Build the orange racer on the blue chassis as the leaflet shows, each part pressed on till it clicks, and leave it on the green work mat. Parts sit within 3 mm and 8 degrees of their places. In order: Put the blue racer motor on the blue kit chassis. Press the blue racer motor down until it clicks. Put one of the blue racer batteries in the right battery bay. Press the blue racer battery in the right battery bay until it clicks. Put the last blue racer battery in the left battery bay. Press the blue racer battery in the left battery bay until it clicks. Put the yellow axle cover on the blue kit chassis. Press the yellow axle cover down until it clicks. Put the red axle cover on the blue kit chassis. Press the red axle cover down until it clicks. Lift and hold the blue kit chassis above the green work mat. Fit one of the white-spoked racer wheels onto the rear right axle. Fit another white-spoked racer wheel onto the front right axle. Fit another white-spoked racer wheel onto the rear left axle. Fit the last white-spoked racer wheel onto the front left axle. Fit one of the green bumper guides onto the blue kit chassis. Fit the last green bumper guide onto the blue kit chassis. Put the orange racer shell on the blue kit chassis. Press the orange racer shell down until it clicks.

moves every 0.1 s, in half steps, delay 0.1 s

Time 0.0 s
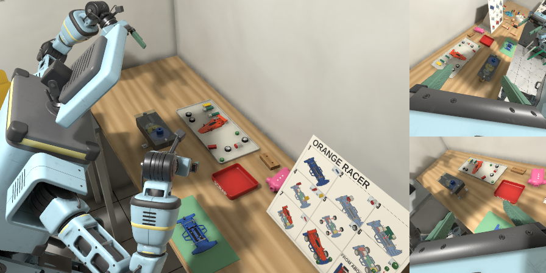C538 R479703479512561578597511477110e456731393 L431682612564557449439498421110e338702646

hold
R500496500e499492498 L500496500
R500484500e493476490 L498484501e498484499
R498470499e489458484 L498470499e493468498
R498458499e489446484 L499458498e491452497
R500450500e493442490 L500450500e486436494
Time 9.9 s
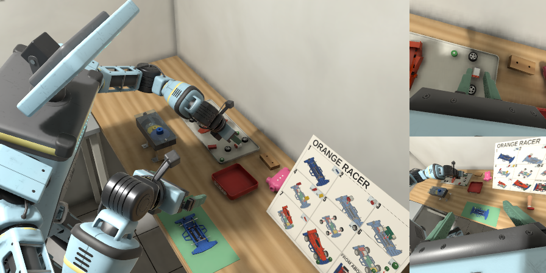C538 R486669417537561570584511447110e427690340 L530753562552579532552500415026e444702595

L511522509500498500500
L506518505
L503512503
L502508499
hold
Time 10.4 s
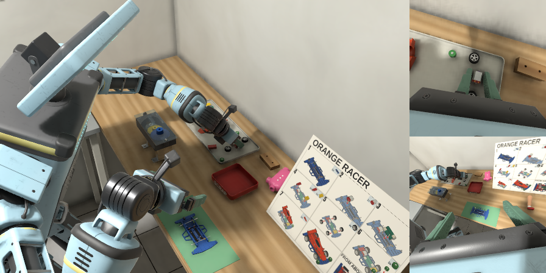C538 R486669417537561570584511447110e427690340 L532757563552579533553500415026e444704594

hold
L500500500500500500491
hold
hold
hold
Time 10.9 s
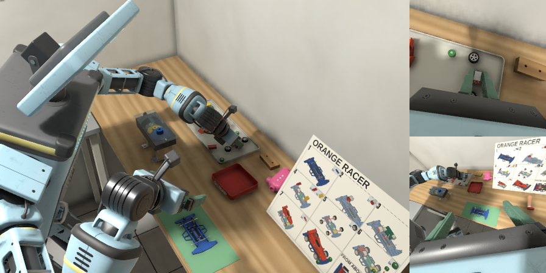C538 R486669417537561570584511447110e427690340 L532757563552579533553500415019e444704594

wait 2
L500492500
L500482500e502486506
L501470502
L500460500
L496446493
L491430482
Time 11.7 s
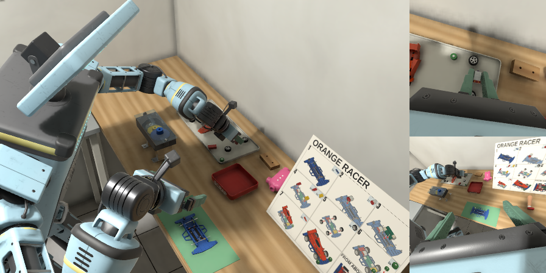C538 R486669417537561570584511447110e427690340 L531750563552579533553500415019e445700595

L480418460
L467412439501500498500
L459420418
L453434405e542476467
L449452398502502499500e551454462
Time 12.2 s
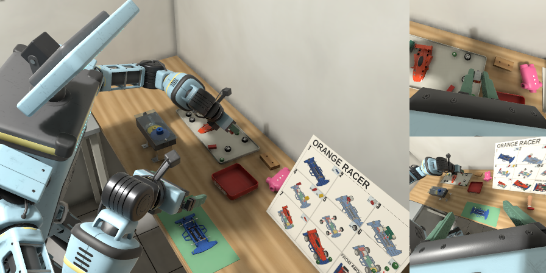C538 R486669417537561570584511447110e427690340 L524728547553578533553500415019e452694591

L446464393501502498500e557440452
L445478391501502498500e559436439
L444488389e559434424
L444498389502502499500e557434410
L444506389e551432397
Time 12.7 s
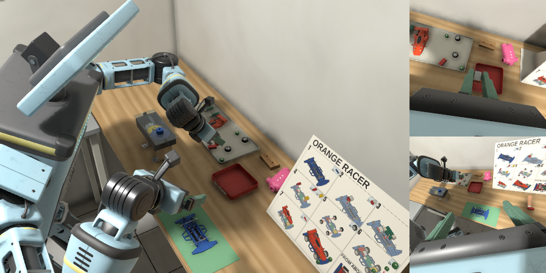C538 R486669417537561570584511447110e427690340 L509721517556576533551500414019e468677573

L445516391502500499500e543436383
L447524391501500498500e532438374
L449536392499502498500e519444365
L450544396499502498500e505456363
L454556401e498496371
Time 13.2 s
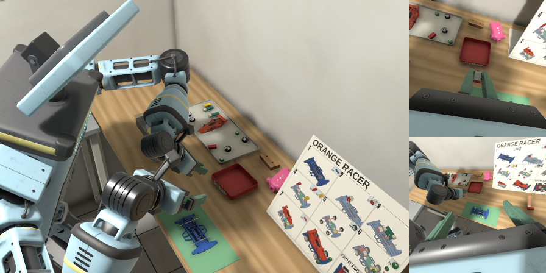C538 R486669417537561570584511447110e427690340 L496726490558575533550500413019e475664545

L460564407500502500500
L467574422500502500500
L476572438
L485562456
L495548474500502500500
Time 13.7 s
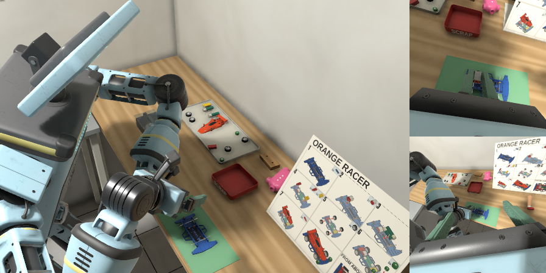C538 R486669417537561570584511447110e427690340 L486746466559574533549500413019e472675514

L499526490
L499508498
hold
hold
L511506509498498501495
L519514515499498502500
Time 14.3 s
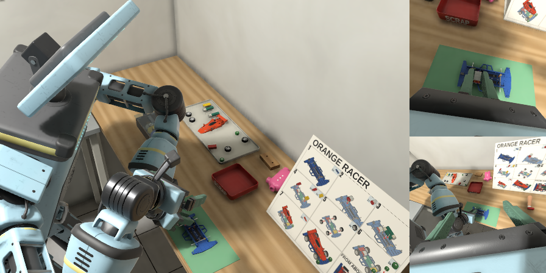C538 R486669417537561570584511447110e427690340 L486751463559574533549500413019e472677512

L514516513
L506512505
L500508500
L496504499
L493502496500498500500
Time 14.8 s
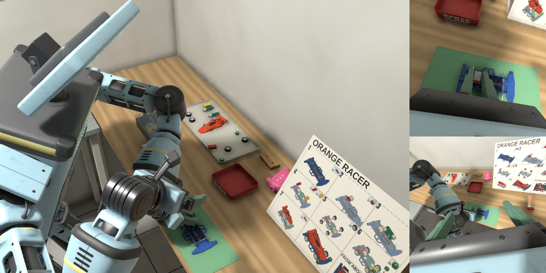C538 R486669417537561570584511447110e427690340 L488754466558575533550500413019e472679515

L493500496
L495502497500498500500
L496504499
L498504499497498503500
L500504500496498507500
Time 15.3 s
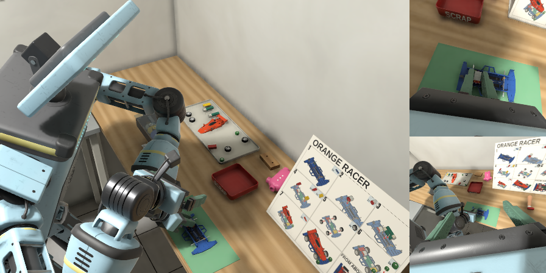C538 R486669417537561570584511447110e427690340 L487755465557575534551500414019e472680514

L500504500495498510500
L500502500495500510510
L502500499495500506505
hold
L500500500
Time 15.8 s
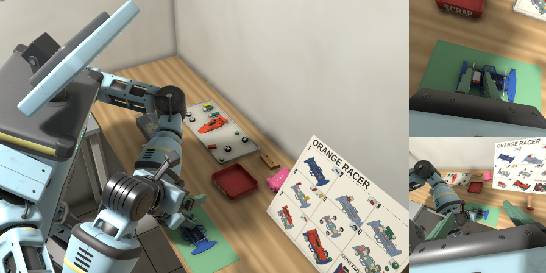C538 R486669417537561570584511447110e427690340 L487755465552580531552500414028e473680517

hold
L500494500
L498486501
L496486499
L493490496501502502476
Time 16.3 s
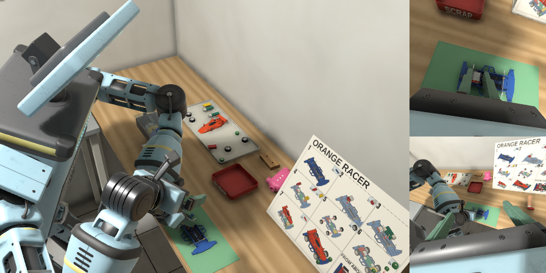C538 R486669417537561570584511447110e427690340 L487753465552580531552499414024e473679517

L480492487501504502500e496490487
L470492482500504500500
L477496486
hold
hold
